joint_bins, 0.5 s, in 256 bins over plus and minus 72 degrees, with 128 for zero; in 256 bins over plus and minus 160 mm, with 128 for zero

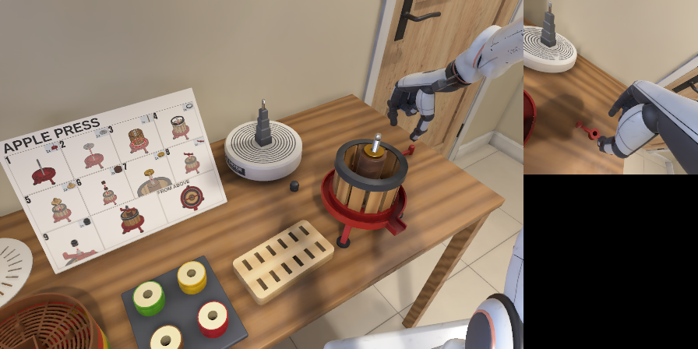R joints 26 31 92 32 44 -85, 699 -187 124, -2 2 -100, 95 31 -2, 34, tips 21 27 177, 21 103 178, 9 62 106, -14 57 93, -30 55 84. Torso joints 488. Base. Camera -38 317 711, 72 -11 -69, -15 -99 0

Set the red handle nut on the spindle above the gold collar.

128 136 129 140 121 116 46 129 130 128 128 128 128 128 129 128 128 128 128 128 128 128 128 128 128 128
